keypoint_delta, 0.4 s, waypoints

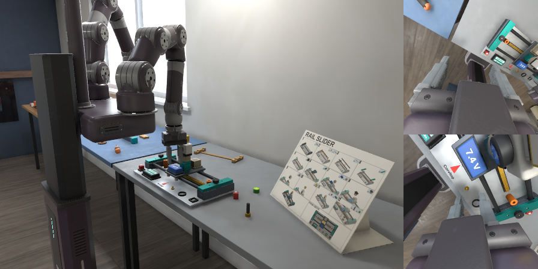R -117 434 1277, -1 100 1, 95 1 32, 34. L -351 216 1617, 0 100 0, 85 0 -53, 85. Base. Camera 567, 0 24 97, 100 1 0

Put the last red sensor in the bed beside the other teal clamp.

R647501433499500513504499488 L501500499499499500499499500 B500500500
